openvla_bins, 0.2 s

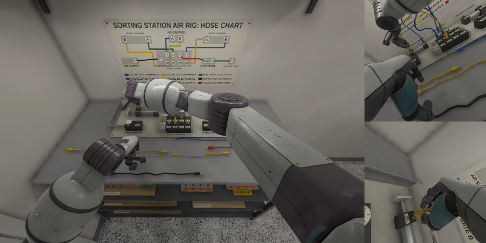R -290 -120 922, 14 36 92, -72 -61 35, 11, tips 20 47 151, 33 77 154, 9 79 154. L -209 161 655, 0 67 74, 10 74 -67, 35, tips 23 -20 140, 23 -96 142, 9 -54 93. Base. Head 0 45. Camera 665, 0 -71 -71

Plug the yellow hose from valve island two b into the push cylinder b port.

129 129 128 128 128 128 39 128 127 128 128 128 128 128 127 128 128 128 128 128 128 128 75 128 128 128 128 128 128 128 128 128 128 128 128 128 128
